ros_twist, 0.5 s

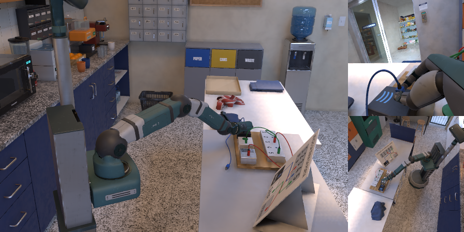R 863 299 81, 46 70 -55, 88 -44 19, 1, tips 18 36 124, 16 57 125, 6 46 62. Base. Camera -195 -1120 855, 38 84 -38, 91 -40 1

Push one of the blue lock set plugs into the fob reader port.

twist: {linear: {x: -0.002, y: 0.001, z: -0.018}, angular: {x: 0.00, y: 0.00, z: 0.00}}
gripper: {position: 0.001}
thumb: {thumb_x: 0.002, thumb_y: 0.012, thumb_z: -0.008}
index: {index_x: 0.005, index_y: -0.011, index_z: -0.009}
middle: {middle_x: 0.000, middle_y: 0.000, middle_z: 0.000}
cmd_vel: {linear: {x: 0.000, y: 0.000}, angular: {z: 0.000}}
